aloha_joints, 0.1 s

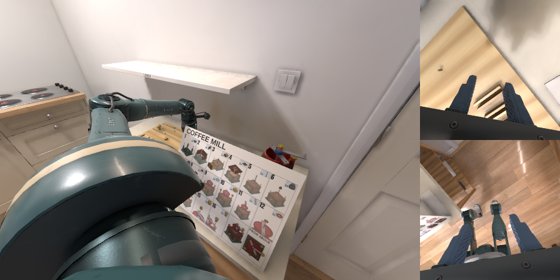R joints 135 36 -102 98 -52 100 -118, 391 -143 418, 0 0 -100, 0 -100 0, 60. L joints 72 92 -88 75 -86 61 -50, 370 671 98, 22 10 -97, -50 -84 -20, 43. Torso joints 405. Base. Head 57 34. Camera 77 74 551, 45 69 -56, 84 -54 0
[1.252, 1.614, -1.537, 1.301, -1.503, 1.059, -0.870, 0.39, 2.358, 0.629, -1.784, 1.719, -0.910, 1.738, -2.061, 0.55, 0.405, 0.000, 0.000, 0.000, 0.998, 0.599]

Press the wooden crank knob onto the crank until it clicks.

[1.216, 1.548, -1.553, 1.030, -1.364, 1.183, -0.912, 0.39, 2.356, 0.626, -1.784, 1.715, -0.910, 1.738, -2.062, 0.55, 0.405, 0.000, 0.000, 0.000, 0.998, 0.599]
